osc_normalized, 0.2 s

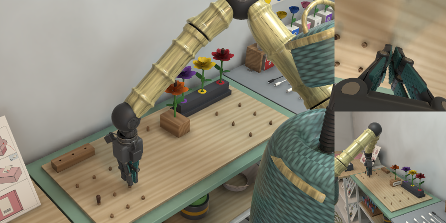R 593 163 58, 0 0 -100, -7 -100 0, 6. Base. Camera -335 905 1126, 59 -58 -57, -70 -72 0

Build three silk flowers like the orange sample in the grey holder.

[0.009, -0.033, 0.126, 0.000, 0.000, 0.000, 1.00, 0.000, 0.000, 0.000]
